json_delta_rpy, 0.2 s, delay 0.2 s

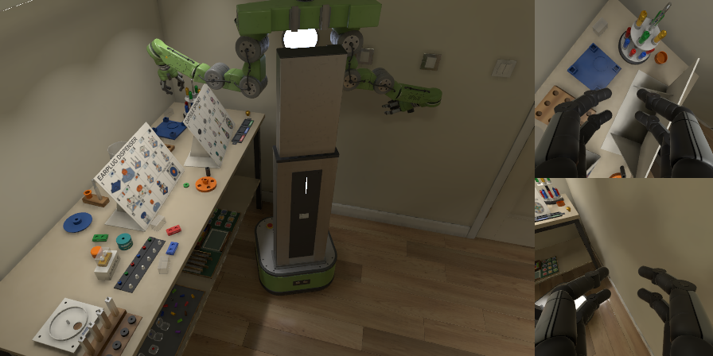R 262 -545 161, 67 51 -54, 60 -80 0, 40, tips 18 -28 147, 18 28 146, -18 28 146, -18 -28 147. L 388 580 301, 34 -13 -93, 18 -96 20, 34, tips 18 25 147, 18 -25 147, -18 -25 147, -18 25 147. Base. Camera -1402 337 1150, 76 -10 -64, -14 -99 -1

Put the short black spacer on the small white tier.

{"right": {"position": {"x": 0.4, "y": -0.2, "z": -0.2}}, "left": {"position": {"x": 0.5, "y": -0.3, "z": 0.0}}, "base": {"forward": -53.5, "left": -12.4, "turn_left": 5.6}}
